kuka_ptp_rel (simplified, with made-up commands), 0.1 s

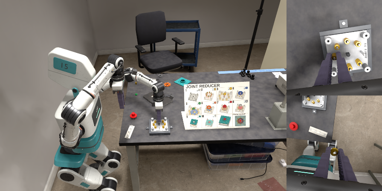R joints 157 22 -111 75 148 -113 54, 340 -130 317, 0 1 -100, 0 -100 -1, 20. L joints 110 9 -99 62 110 -95 53, 541 48 48, 0 0 -100, 1 -100 0, 13. Torso joints 210. Base. Camera 522 -1004 990, -6 82 -57, 100 3 -6

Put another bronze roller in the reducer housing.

R: GRIP(0.0)
L: GRIP(27.7)
